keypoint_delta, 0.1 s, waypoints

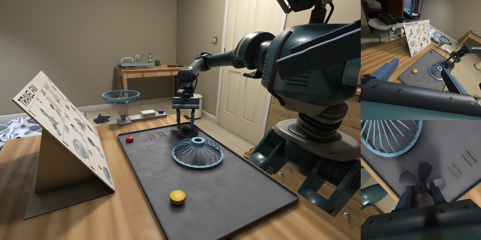R 26 324 771, -1 96 -29, -100 1 4, 44. L 142 14 252, -74 44 52, 54 -9 84, 110. Base. Camera 362, 1 36 93, 100 -2 0

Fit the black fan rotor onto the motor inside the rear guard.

R500500500480500501520500499 L499500500502499500502501501 B500500500
